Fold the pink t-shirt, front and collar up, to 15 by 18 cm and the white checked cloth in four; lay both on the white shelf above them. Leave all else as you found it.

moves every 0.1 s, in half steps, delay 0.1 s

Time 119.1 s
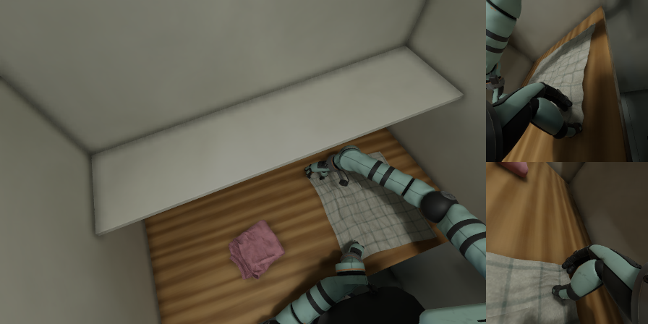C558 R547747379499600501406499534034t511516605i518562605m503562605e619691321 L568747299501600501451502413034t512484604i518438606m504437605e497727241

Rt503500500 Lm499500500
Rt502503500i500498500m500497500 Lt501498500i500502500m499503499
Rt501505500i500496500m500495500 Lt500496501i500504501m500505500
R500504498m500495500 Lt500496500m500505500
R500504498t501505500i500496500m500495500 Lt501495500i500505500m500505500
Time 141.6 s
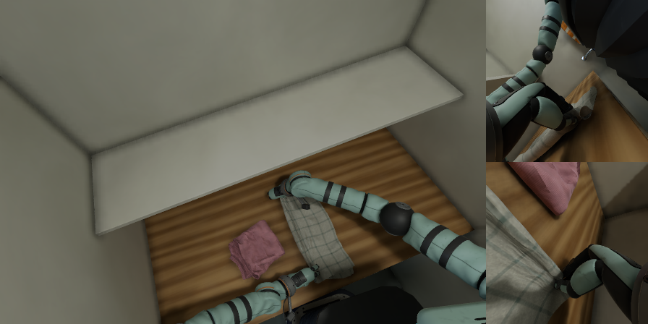C558 R508745360512592537402516492000t513524604i517535603m503535604e588688312 L535744287553579531432562460000t512469604i518460605m503462605e441683238

R500496498t501514496i500495497m501499499 L502496498t505468483i496521488m501509494
R498496498t500507498i501506501m500508501 L500496498t503484493i499504497m500498498
R494496495t500499500i501514502m500518502 L496494496t501503499i500488500m500486501
R492496495t499495501i501523503m500520502 L494494495t501511500i500486500m500483500
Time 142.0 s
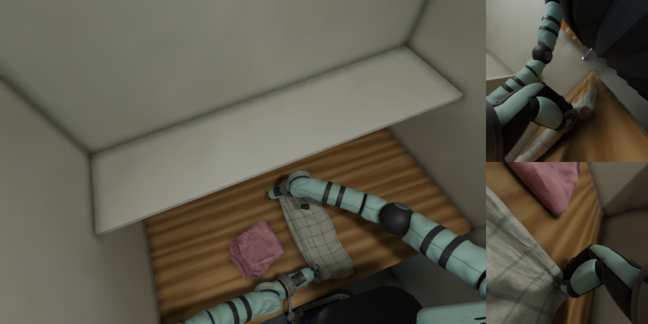C558 R507745360512592537402516492003t513527603i517541604m503544605e587688312 L534743287553579531432562460000t512468603i518457605m503456605e441682238

R496496496500500502500t499493501i500519501m500516500 L496494498t501515501i499482500m500483500
R498496496i500510501m500508500 L500494498t500510501i499489501m500491500
Ri500503500 Lt500504500i500495500
hold
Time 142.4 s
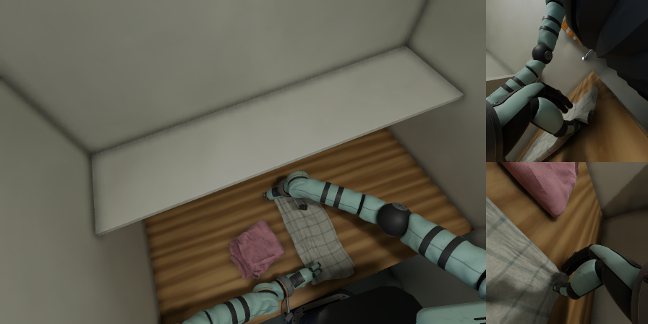C558 R506744359511592536401515492026t512520604i518559605m503559605e586687311 L533743287553579531432562460027t513480604i518441605m503441605e441681238

L502498498
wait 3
R506496499 L504496498
hold
R506498499
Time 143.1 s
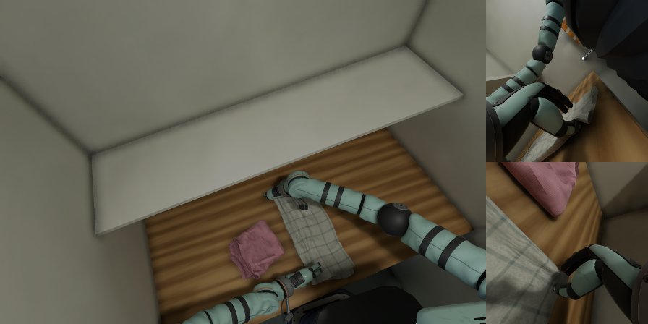C558 R506744359511592536401515492027t512520604i518559605m503559605e586687312 L533743286553579531432562460027t513480604i518441605m503441605e441681238

hold
hold
hold
Le500506496
Le500514484
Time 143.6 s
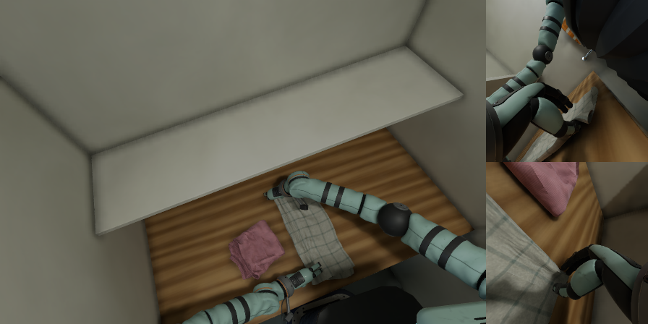C558 R506745359511592536401515492027t512520604i518559605m503559605e586688312 L533743286553579531432562460027t513480604i518441605m503441605e441682237

Le503518476
R498494496t500497500i500504500m500504500 L498496498t500504500i500496500m500496500
R485492488500500502500t500493500i500507500m500507500 L485494492t500507500i500493500m500493500e493488487
R475488485500500504500e477484494 L473490489500498502500e487476487
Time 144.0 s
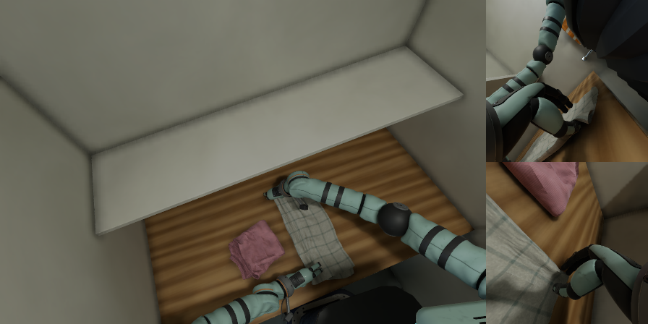C558 R505744359511593536401515492030t512518604i518561605m503561605e585687311 L533743286553579531432562460031t513482604i518439605m503439605e440683233

R477480488499504508500e492484503 L472484495497494506500
R491472491497510514500 L479482506493490511500
R514466497492514515500 L494478517490486515500
R534462500490518517500 L504476523488484517500
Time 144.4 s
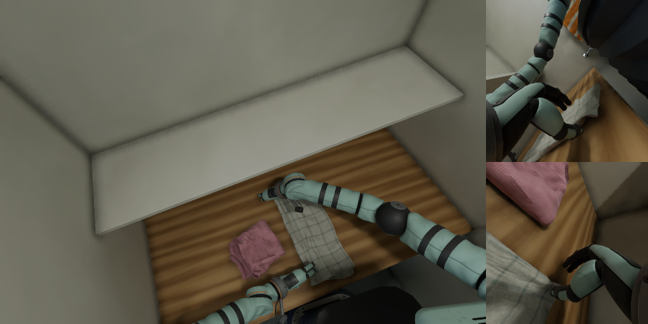C558 R501740357506594534400507497040t512513604i518566605m503566605e589687314 L527740287546583531431556454040t513487604i518434605m503434605e439683225

R546460499492520517500 L503476524486482519500
R554462500492520517500 L499476530484478518500
R558468500490520517500 L498480534486478519500
R559476498490520517500e568532499 L500484534486478519500
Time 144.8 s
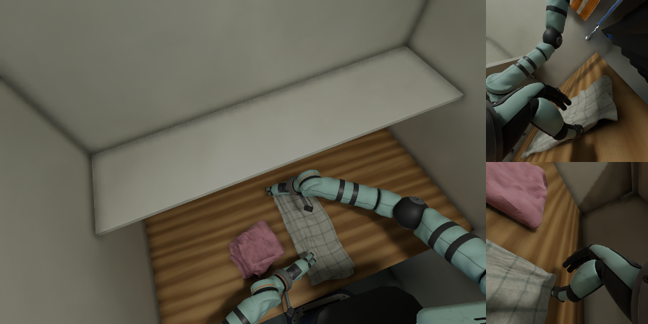C558 R511732357498596527401494512040t512513604i518566605m503566605e606692318 L526735293531592526432540438040t513487604i518434605m503434605e447699216

R557484496492520515500 L499486530486478517500
R555490492493520511500 L499486528488478515500
R556494486491520509500 L497488526491478509500
R558498480491522507500 L497488524491476505500
